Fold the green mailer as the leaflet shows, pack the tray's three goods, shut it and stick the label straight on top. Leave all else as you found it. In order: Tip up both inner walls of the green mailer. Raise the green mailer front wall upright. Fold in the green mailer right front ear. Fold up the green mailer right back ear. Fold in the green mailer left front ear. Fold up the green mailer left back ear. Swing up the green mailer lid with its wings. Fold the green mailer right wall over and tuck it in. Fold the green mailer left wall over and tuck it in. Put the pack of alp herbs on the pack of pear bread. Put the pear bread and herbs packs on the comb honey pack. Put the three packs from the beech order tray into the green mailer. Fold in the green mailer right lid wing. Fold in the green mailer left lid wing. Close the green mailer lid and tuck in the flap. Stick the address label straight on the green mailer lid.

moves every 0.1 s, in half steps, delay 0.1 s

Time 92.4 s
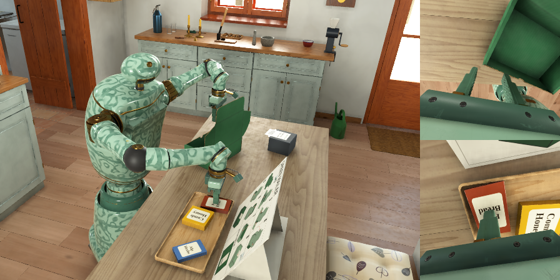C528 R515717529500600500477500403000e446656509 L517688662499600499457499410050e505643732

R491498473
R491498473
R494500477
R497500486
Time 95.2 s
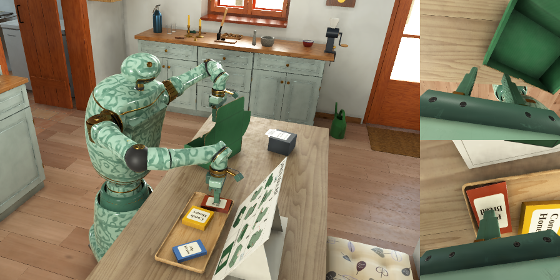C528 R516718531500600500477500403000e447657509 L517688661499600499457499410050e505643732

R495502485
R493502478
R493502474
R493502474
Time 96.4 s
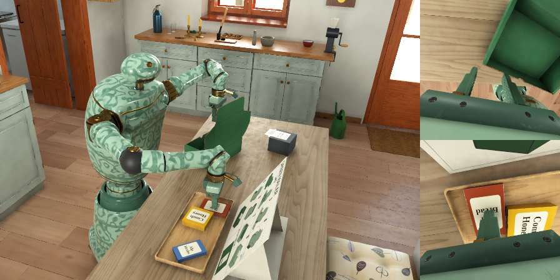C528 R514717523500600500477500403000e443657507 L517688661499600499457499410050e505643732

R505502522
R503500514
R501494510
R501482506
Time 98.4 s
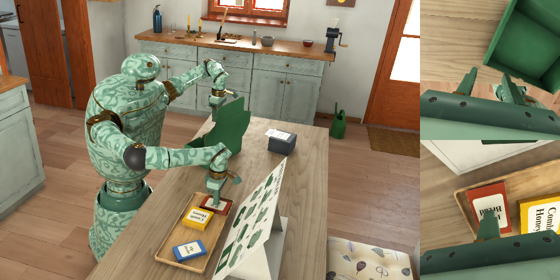C528 R516717528500600500464500407000e446655509 L517687662499600499457499410050e505643732

R490504479
R491504477
R489504476
R492504480
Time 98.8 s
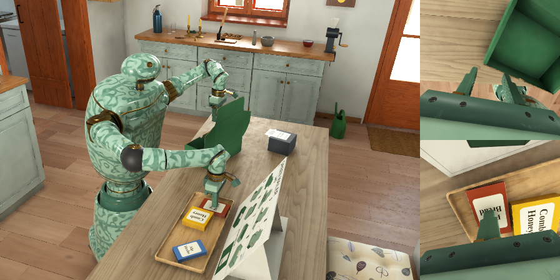C528 R514718524500600500464500407000e444655507 L517688662499600499457499410050e505643732

R494504487
R498504496
R501504506
R505504515
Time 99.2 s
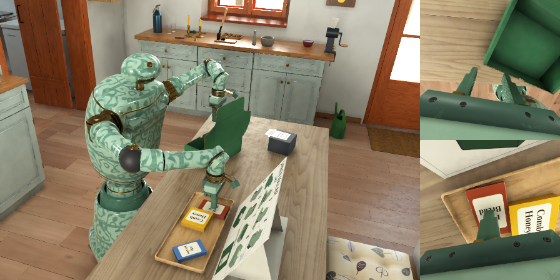C528 R513718522500600500464500407000e443656506 L517688662499600499457499410050e505643732

R507504522
R507504519
R505502515
R501494510
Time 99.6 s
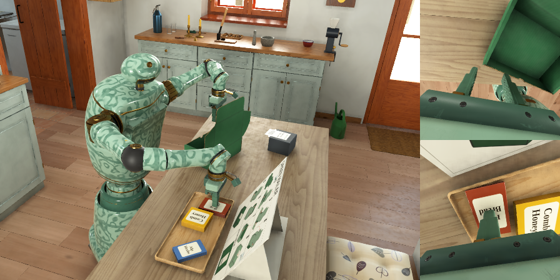C528 R515718526500600500464500407000e445655508 L517688662499600499457499410050e505643732

R499482504
R499456502
R500436500
R499454502
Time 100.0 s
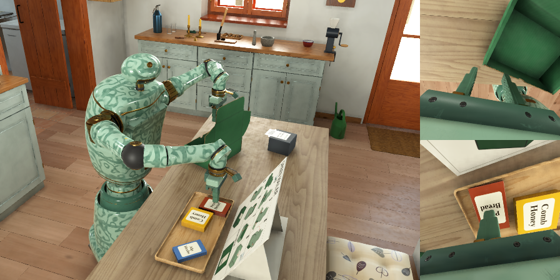C528 R515711527500600500464500407000e445653508 L517688661499600499457499410050e505643732

R499482502
hold
hold
R499500502500500500540
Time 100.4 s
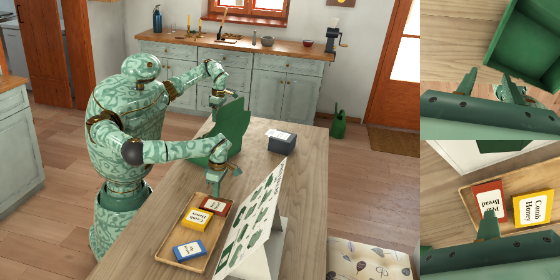C528 R515707527500600500464500407000e445650508 L517688661499600499457499410050e505643732

R499500502500500500540
R500500500500500500540
R498498499500500500540
R498498499500500500527
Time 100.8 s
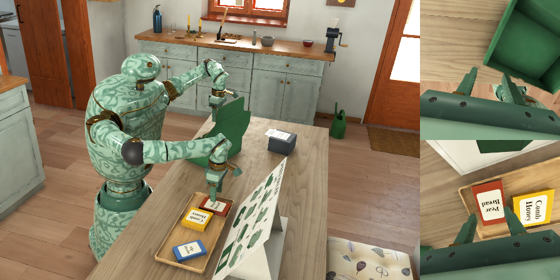C528 R515707527500600500464500407068e445650508 L517688661499600499457499410050e505643732

hold
R498500499
R490502479500492500500
R481504452500480500500
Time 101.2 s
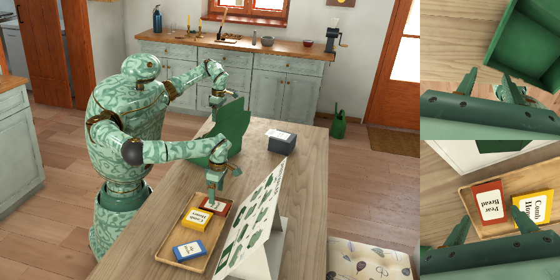C528 R515707526500600500465500406082e445650508 L517688662499600499457499410050e505643732

R473506425500470500500
R465508408500464500500
R462508398500460500500
R461508395500458500500
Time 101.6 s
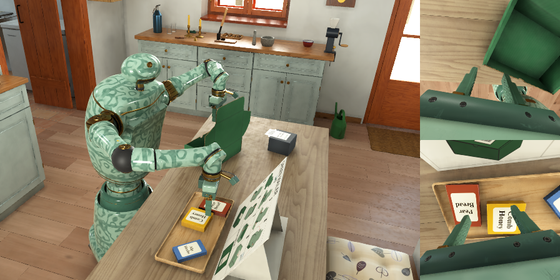C528 R508709509500600500487500401082e437654503 L517688661499600499457499410050e505643732

R460510393500456500500
R458510389498456499500
R460508393498458499500
R461510395497458501500
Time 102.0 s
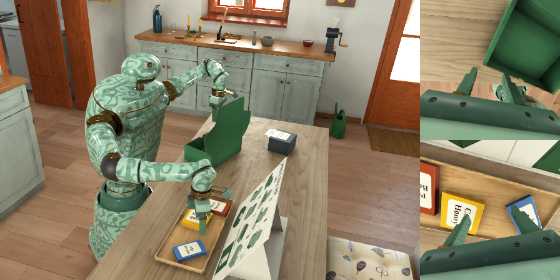C528 R500711486500600501519500402082e429659498 L517688661499600499457499410050e505643732

R467518411497464501500
R473526432498472499500
R486534462498484499500
R496538488
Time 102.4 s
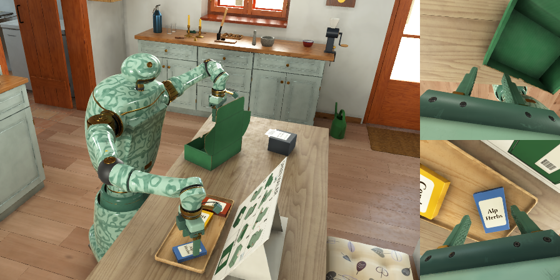C528 R493716469500600501542500409082e427663497 L517688661499600499457499410050e505643732

R500526500
hold
R500500500500500500500
hold
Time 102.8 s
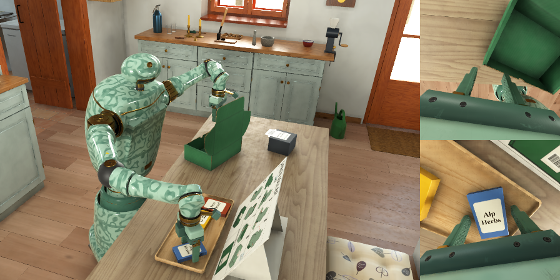C528 R493720468500600500543500410082e427665497 L517688661499600499457499410050e505643732

hold
R499498502500500500469
hold
hold
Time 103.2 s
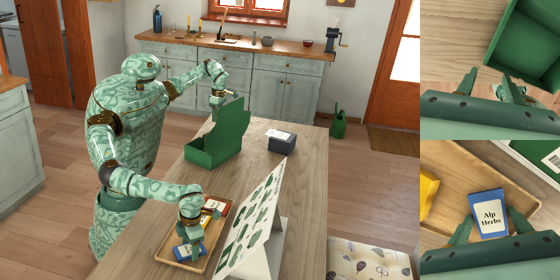C528 R493720468500600500543500410060e427665498 L517688661499600499457499410050e505643732

hold
R500494500
R500472500
R502450508500504500500e500470500
R512448539500516500500
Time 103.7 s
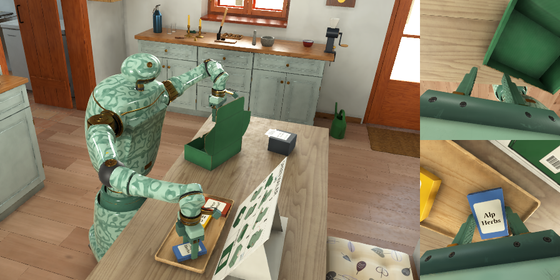C528 R493718468500600500543500410059e427664498 L517688661499600499457499410050e505643732

R526458574500530500500
R535478600500540500500
R539494612502544501500
R541500616502546501500
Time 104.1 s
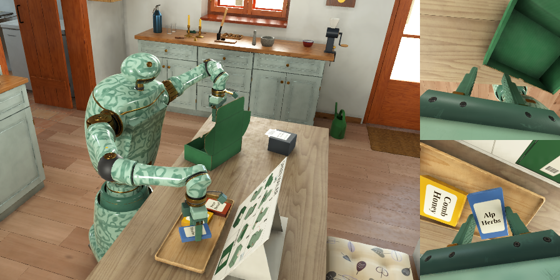C528 R498710482500600499525499403059e427659498 L517688661499600499457499410050e505643732

R542500618503548499500
R540498617501548498500
R540500615500546500500
R538504606502542501500
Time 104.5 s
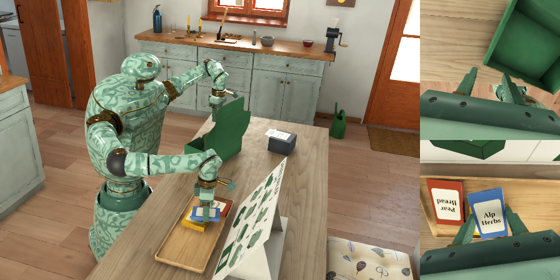C528 R507710506500600499490499400059e435656501 L517688661499600499457499410050e505643732

R533510596503538499500e549484532
R522524562501526498500
R509534530501512498500
R502528508
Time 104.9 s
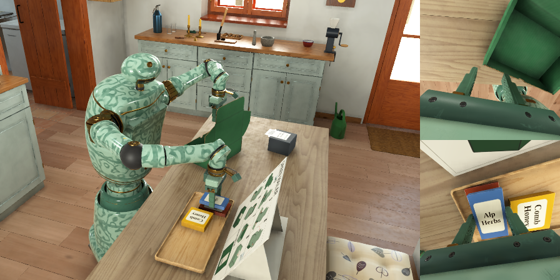C528 R514713525500600499464499407059e444653507 L517688662499600499457499410050e505643732

hold
hold
R499500502500500500520
hold
